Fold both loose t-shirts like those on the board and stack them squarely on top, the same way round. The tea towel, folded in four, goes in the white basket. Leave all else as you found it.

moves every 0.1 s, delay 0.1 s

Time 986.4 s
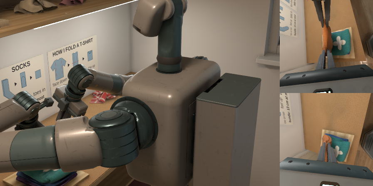C522 R421678590459589522572546448008e495653637 L403678565485581557578545457007e378623450

R515518489e509526490 L515518490
R514518491501500501500e509523491 L514518490501500501500
R513518491e510522492 L513519491
R512518492501500501500e510520493 L512518491
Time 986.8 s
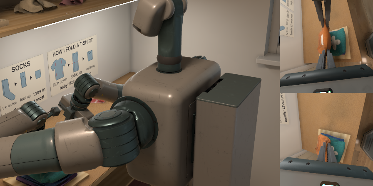C522 R426685587458588523571547448008e498661634 L408685561484580557577546457007e379629448

R511517492e510518493 L511518492501500501500
R510517493501501501500 L510517493
R509517493 L509517493
R508516494501500501500 L508515494500499501500e503512499
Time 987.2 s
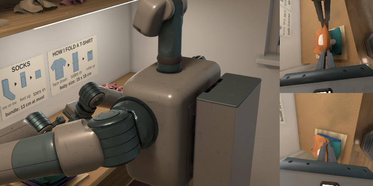C522 R429691585458587524571549448008e501667632 L411691559483580558577547457007e380634447

R508515494 L507515494500499501500e503511499
R507513496501500501500e511512496 L507513496e502510499
R506512496e509512496 L506512496501500501500e503510498
R504508497500500501500 L505508497
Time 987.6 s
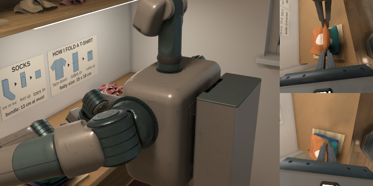C522 R431695583457587525570549449008e504670631 L413695558482580558577548458007e381637447

hold
hold
hold
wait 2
R499494501 L499494500
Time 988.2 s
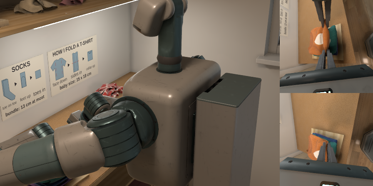C522 R432697583456587524570550449008e505672630 L414697557482579559577548458007e381639446

R498489502 L497489502
R496484503500500499500 L495483503499500500500
R495482503499500499500 L494481504499501499500
R493480504499501499500 L493480504499501499500
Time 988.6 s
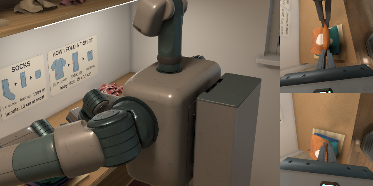C522 R431693584457587524571549449008e503670630 L412693558482580558577548458007e380635447

R492478505499501499500e486484505 L492479505499501499500
R491478505e485480507 L491477505499500499500
R490476506499500499500e486477509 L491477506499500499500
R489477507499500499500e487478508 L490477507499500499500
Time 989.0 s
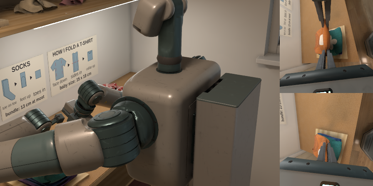C522 R427686586458588524571548448008e498664632 L409686560484580557578546457007e379629447

R488476508499500498500e487478507 L489476507499501499500
R487476508e487480505 L487476508499500499500
R486475509499499499500e488480504 L485475509499500499500
R484475510e489481504 L484475510
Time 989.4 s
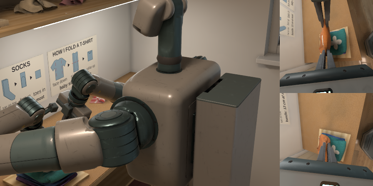C522 R423678588460589522572545448008e493657634 L404678563485582556578544456007e378622449

R482474511499499499500 L483473511500499499500
R480473512e488475505 L482473511500499499500
R479473513499499499500e490467509 L481473511499499499500
R478475514e492467510 L479475512
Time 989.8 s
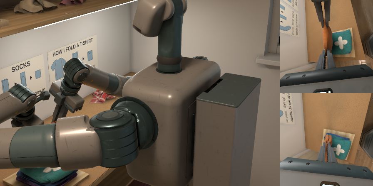C522 R416669592461590521574544448008e489648636 L398669566486582555579543457007e377615450

R477478515499499500500 L479478513499499499500
R476483515499499500500 L478483514
R475487515499498500500 L476487514500499499500
R473491517500498500500 L474492515500498500500e500492510
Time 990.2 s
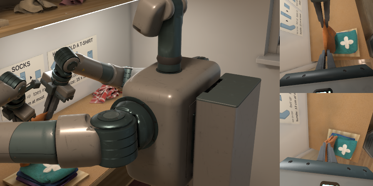C522 R408664597462590519575542449008e487642638 L391663571486583554580541457007e377612452

R471494518500498500500 L472494517500498500500e500494513
R469496520500498500500 L471496519500498500500
R468497521500498500500e491490496 L470497520500498500500
R468497521500498500500 L470497519500498500500
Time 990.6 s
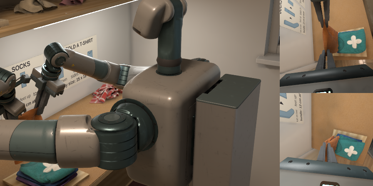C522 R397662604462591518577541451008e484638637 L380662578486583554582541459007e377609457

R469498519500498500500 L472498518500498500500
R474499517 L476499515500498500500
R478500514500498500500 L480500513500498500500
R484508510 L485508509499499499500
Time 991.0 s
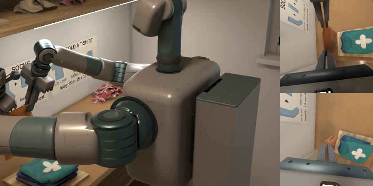C522 R387662611463591517578540452008e481635635 L371662584485584553583540460007e377609463

R490516506499499498500 L490517505499499498500
R496518502 L496518502499500498500
R501512500 L501513499
R507505496500501501500 L506504496500501501500
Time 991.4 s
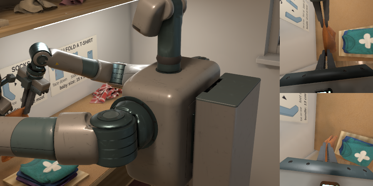C522 R384667612465592515579538452008e480636634 L368667585487585552584537460007e378612465

R513500493501501502500 L512500493501500502500
R518499490501501502500 L517498490
R521498488501501502500 L520498488501500502500
R523499486 L522499487
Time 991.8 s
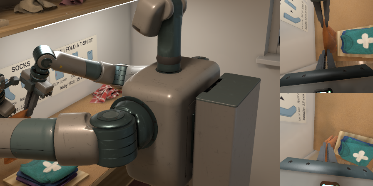C522 R389667610463591517578540452008e483638636 L373667582485584553583539460007e377612462

R524499485501500501500 L524499486501501501500
R525499485501500501500 L525499485501501501500
R525499486501501501500 L524499485
R518499489 L517499489500500501500
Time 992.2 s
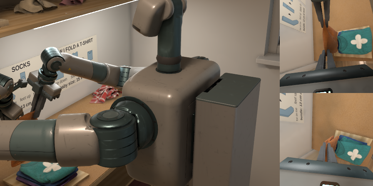C522 R397667605461590518577542452008e486641637 L380667578485583554582541460007e377613457

hold
R503499498500500500500
R501499500
L501499500
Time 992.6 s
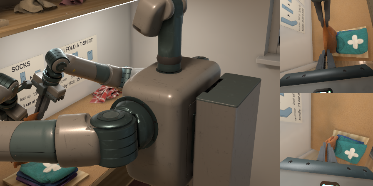C522 R399667604461590518577543452008e487642637 L382667576484583553582541460007e377613457

hold
hold
R501498499 L502498499
hold
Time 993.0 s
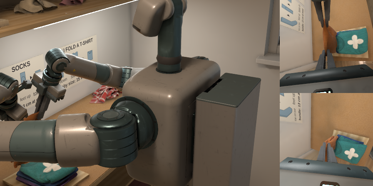C522 R399667604461590518577543452008e487641637 L383667576484583553582541460007e377613457

hold
R501498500
hold
hold
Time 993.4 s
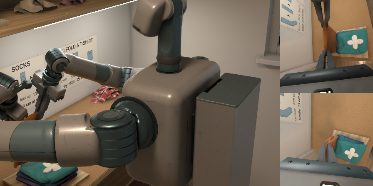C522 R399667604461590518577543452008e487641637 L383667576484583553582541460007e377613457

hold
hold
hold
R501499499
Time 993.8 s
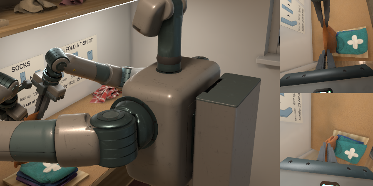C522 R399667604461590518577543452008e487641638 L383667576484583553582541460007e377613457

hold
hold
hold
hold
